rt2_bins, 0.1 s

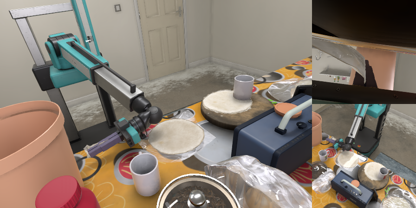R 771 -45 802, 7 -99 -14, 100 7 0, 2. Camera 1330 -21 1246, -79 35 -50, 47 87 -12

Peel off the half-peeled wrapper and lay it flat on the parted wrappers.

0 130 128 126 129 128 130 255
